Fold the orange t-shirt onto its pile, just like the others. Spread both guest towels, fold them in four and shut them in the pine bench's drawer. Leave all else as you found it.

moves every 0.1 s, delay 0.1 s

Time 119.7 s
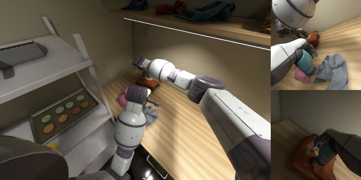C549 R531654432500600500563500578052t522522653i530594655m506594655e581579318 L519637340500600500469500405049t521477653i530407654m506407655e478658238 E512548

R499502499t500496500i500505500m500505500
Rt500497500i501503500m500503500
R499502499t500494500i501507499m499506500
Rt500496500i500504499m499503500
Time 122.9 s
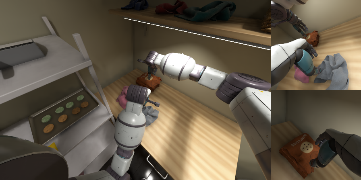C549 R540634417500600500548500587072t521512653i530604654m506604654e608570310 L519637339500600500469500405049t521477653i530407654m506407655e478658238 E512548

hold
hold
R493499495500494500500t500502500
R485498490500488500500t500503500i500498500m500498500
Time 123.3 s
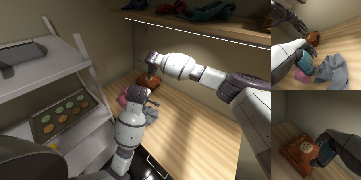C549 R540634417500600500548500588071t521512653i530604654m506604654e608569310 L519637339500600500469500405049t521477653i530407654m506407655e478658238 E512548

R481497487500485500500m500499500e507495497
R481497487500485500500t500507500i500496500m500498500
R481496488500485500500t500502500m500498500
R481498487499485500500t500502500
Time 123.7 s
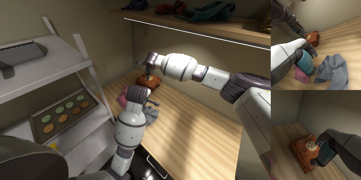C549 R532633412500600501529499596064t521517653i530601654m506603654e611568309 L519637340500600501469501405049t521477653i530407654m506407655e478658238 E512548

R481498487499485501500t500509499i500493500m500496500
R482497488500485501500t500502500i500497500m500498500
R482497487500485501500t500499500i500499500m500499500
R481497487500485500500t500502500i500498500m500498500e504495499
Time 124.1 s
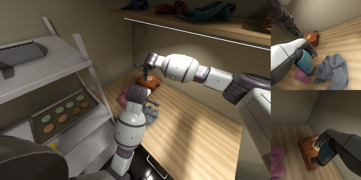C549 R525632407500600500508500600056t522522653i530596654m506599654e613568308 L519637340500600500469500405049t521477653i530407654m506407655e478658238 E512548

R481496488500486500500t500500501i500499500m500499500
R481497488500486501500t500503500i500496500m500495500
R481497488499485501500t500501500m500495500
R482497487499485501500t500503500i500496500m500495500
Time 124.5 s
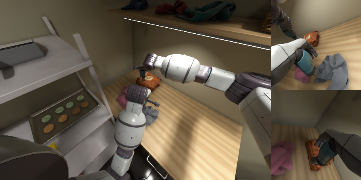C549 R517630402500600501488499599053t522522653i530594655m506596654e614567307 L519637339500600500469500405049t521477653i530407654m506407655e478658238 E512548

R481496488500485500500t500502500i500499500m499500500
R481497487500485501500t500507499i500495500m500499500e500496501
R481497488500485501500t500502500i500498500m500497500e500495502
R482497488500486500500t500503500i500498500m500498500
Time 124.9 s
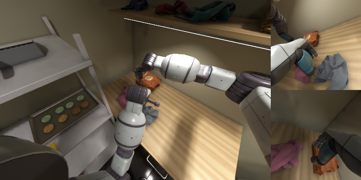C549 R509629396500600500467500594044t522527653i530590655m506593654e614566307 L519637339500600500469500405049t521477653i530407654m506407655e478658238 E512548

R481497487499486500500t500509498i500494499m500496499
R482496488499486501500t500501500i500499500m500498500
R489498493500491501500t500501500i500498500m500499500
R496500497t500496501i500502501m500499501
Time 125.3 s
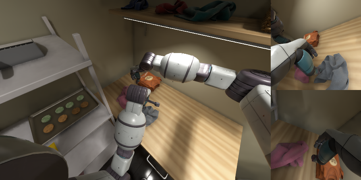C549 R503628392500600500451500587035t522532652i530586654m506590654e613564308 L519636339500600501469501405049t521477653i530407654m506407655e478658238 E512548

hold
Ri500501500
hold
Rt500499500
hold
R499501500
hold
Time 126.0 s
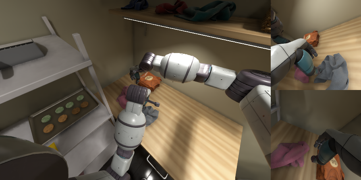C549 R502628391500600500449500586040t522528653i530588655m506589655e614564308 L519636339500600500469500405049t521477653i530407654m506407655e478658238 E512548

hold
hold
R514496499500501500500 Lt501500500m500501500
R528493497500503500500e520492488 Lt500498500i500501500m500502500
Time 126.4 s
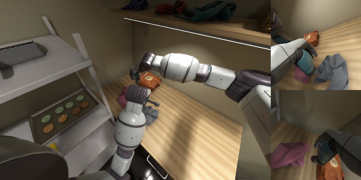C549 R502628391500600500449500586040t522528653i530588655m506589655e613564308 L519636339500600500469500405049t521477653i530407654m506407655e478658238 E512548

R538491496500504500500 Lt500497500m500501500
R538491495500504500500 Lt500493499i499504499m500502499
R537493495499504500500 Lt500499500i500502500m500501500
R536492495499504500500 Lt500498500i500502500m500502500
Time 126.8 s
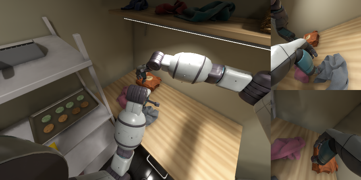C549 R514625390500600501453499588040t522528653i530588655m506589655e622562303 L519637340500600500469500405045t521474653i530409654m506409654e478658238 E512548

R535492494500504500500e524492482 Lt500501501i500499501
R535493492500504500500 Li499500500
R534494489500504500500 Lt501495499i500504499m500502499
R533495488499504500500 L500499500500499500500t500498500i500503500m500502500
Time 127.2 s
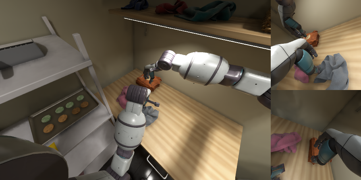C549 R530622387500600501458499591040t522528653i530588655m506589655e633560294 L519637339500600500469500405042t521473653i529410654m506411654e478658238 E512548

R531497485499504500500 L498500501500494500500t500497500i500501500m500501500e492501503
R530498483500504499500 L495501502500489500500t500501501e484503507
R529499481500505499500 L491502503500486500500e479504511
R528501480499505500500 L487502504500485500500t500497499i500503500m500502500e478503512
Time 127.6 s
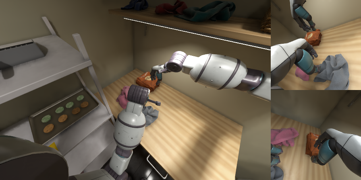C549 R543620381500600501464499593040t522528653i530588655m506589655e642559285 L517637340500600500478501402038t521470653i529412654m506412654e475659239 E512548

R528500479499505500500 L484502506500485500500t500499499i500500501m500501500e477503514
R529499479500505500500 L482501508500485500500t500499500i500503500m500503500e475501516
R529501478500505500500 L479504508500485500500t500497500i500501500m500501500e474501516
R529501479500505500500 L477503508500485500500t500501500i500502499e476500515
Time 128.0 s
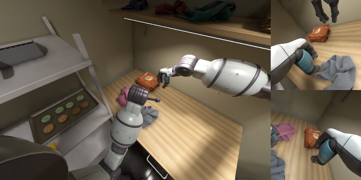C549 R555620372500600501471499596040t522528653i530588655m506589655e651558274 L511638342500600500500500400035t522469653i529414655m506414654e466660244 E512548

R529502478499505500500 L477505507500485501500t500499500i500501500e485501508
R529501477499505500500 L477503508500485501500t500496500i500504500m500502500e494500504
R530500477499505500500 L479504507500485500500t500499500i500502500e491499506
R530501477500505500500 L480504506500485500500t500496500i500502500e484499510
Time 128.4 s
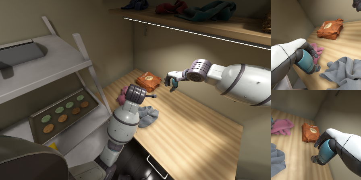C549 R565620364500600500477499597040t522528653i530588655m506589655e658557262 L503639345500600500518500402032t522467653i529416654m506415654e459660248 E512548

R530502477500505499500 L481506506500486501500t500501500i500499500e486499507
R530501477499505499500 L482507505500488501500e494500501
R530501476499504500500 L483510504500489500500
R531503475499504500500 L483513503500489500500
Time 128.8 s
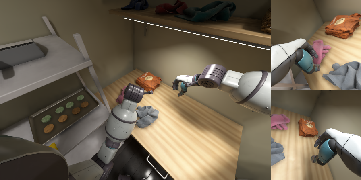C549 R579621354500600500484500599040t522528653i530588655m506589655e665555248 L494642348500600500539500408029t522466653i529417654m506416654e455660250 E512548

R532503475500505500500 L483513503500489501500
R532503476500505500500e510492461 L483515503500489501500
R532504475500505500500e509490460 L483518503500489501500
R532503475500505500500 L483519503500488500500
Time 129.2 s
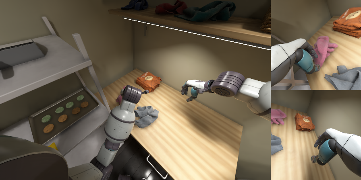C549 R590622345500600500490500599040t522528653i530588655m506589655e669554232 L488647349500600500551500414030t522467653i529416654m506416654e454661246 E512548

R532505474499505500500 L483520502500488500500
R530505476499505500500 L484519501501489501500
R520502485 L490512501501493501500
R508501494 L496505500
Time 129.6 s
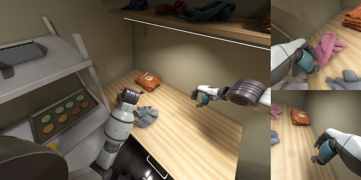C549 R604624334500600500498500600040t522528653i530588655m506589655e672551216 L480655350500600500565500424030t522467653i529416654m506416654e455661242 E512548

hold
hold
hold
hold
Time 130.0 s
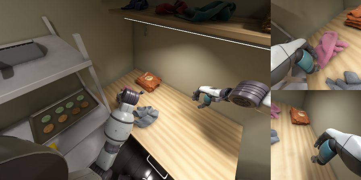C549 R605624333500600500498500600040t522528653i530588655m506589655e672550213 L480656350500600500566500425030t522467653i529416654m506416654e455661240 E512548

hold
hold
L500500500
hold
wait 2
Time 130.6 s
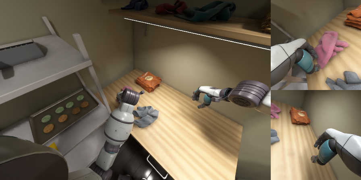C549 R605624333500600500498500600040t522528653i530588655m506589655e672550214 L480656350500600500566500425030t522467653i529416654m506416654e455661241 E512548

L501508501500501500500
L501516503501502501500e492501494
L500520503e490501492
L500517503502502501500
L501514502
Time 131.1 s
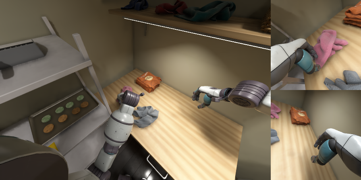C549 R605624333500600500498500600040t522528653i530588655m506589655e672550214 L480660350499600501565501424030t522467653i529416654m506416654e452662239 E512548

L501513500501502501500
R500500500 L500510500
L500508500
L499506501i500501500
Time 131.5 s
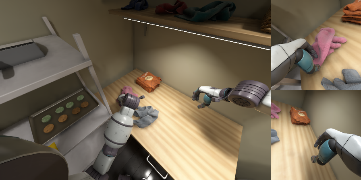C549 R605624333500600500498500600040t522528653i530588655m506589655e672550214 L480666351498600502563503422030t522467653i529416654m506416654e450662236 E512548

L500504501
L500504500
hold
Li501499501
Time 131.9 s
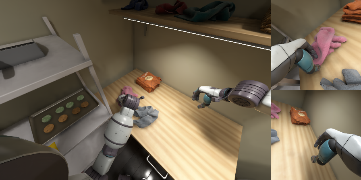C549 R605624334500600500498500600040t522528653i530588655m506589655e672550214 L480667352498600503563504422029t522467653i529417654m506417654e450662235 E512548

Lm500500501
hold
L500503500t500498500i500501500m500502500
L499503501t500495499i500504499
L499502502t501487497i500509498m500504498
L499502502t502480494i500514496m500507497
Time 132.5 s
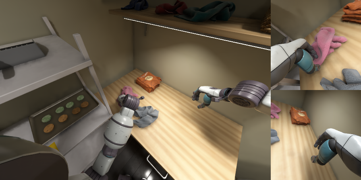C549 R605624333500600500498500600040t522528653i530588655m506589655e672550214 L480667352497600503563504423028t522466653i530418655m506417655e450662235 E512548

L499502502t502478493i500516495m500508497
L499502502t501483494i500512496
L499501502i499511497m500504500
L498501502t501487496m500504500
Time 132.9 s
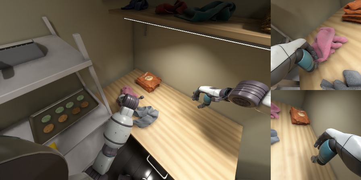C549 R605624333500600500498500600040t522528653i530588655m506589655e672550214 L479668352498600503563504422003t524450649i530428652m506425652e450662236 E512548

Lt501486495i499512496m500505499
L498502502t501484495i500513496m500505499
L498502502t501483494m501506499
L498502502i500514495
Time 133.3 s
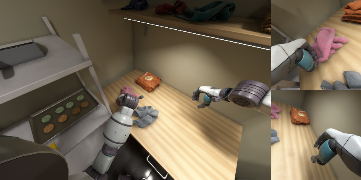C549 R605624333500600500498500600040t522528653i530588655m506589655e672550214 L479668353498600503563504422002t523450650i529428653m506427652e450662236 E512548

L498502502t501482493i500515495m501506498
L498502502t501481493i500516495m500506498
L499502502
Lt501480492i499516494m500507497
